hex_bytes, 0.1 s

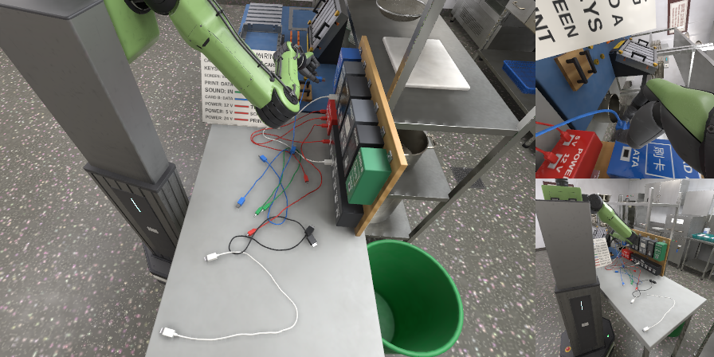R 203 599 954, 71 71 1, 6 -6 100, 3, tips 16 34 124, 16 60 126, 7 45 62, -10 43 55. Base. Camera 1628, 2 79 61, 100 -2 0

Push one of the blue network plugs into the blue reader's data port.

7DD7FD79182B816852FFF800800800800800800800800800800800800800800800
